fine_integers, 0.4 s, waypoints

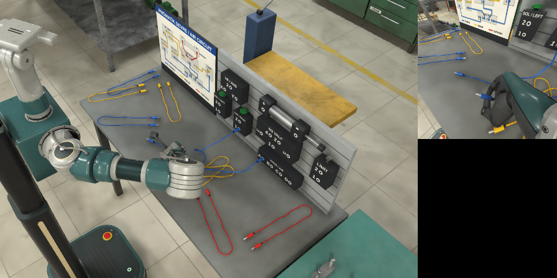R 416 -70 52, -28 45 -85, 93 35 -12, 0, tips 17 35 106, 19 56 108, 7 45 62, -10 43 55, -22 42 50. Base. Camera -63 -973 1277, 41 53 -74, 79 -61 0
41633,-6978,5227,-15240,-21251,-2881,13,1742,3529,10572,1859,5599,10752,670,4484,6203,-990,4318,5545,-2223,4216,5025,0,0,0

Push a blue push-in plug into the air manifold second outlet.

47003,-15345,5921,-20616,-16177,-3708,0,1954,4939,9771,2159,4303,9952,670,4486,6194,-1001,4284,5560,-2168,4162,5041,16,13,7
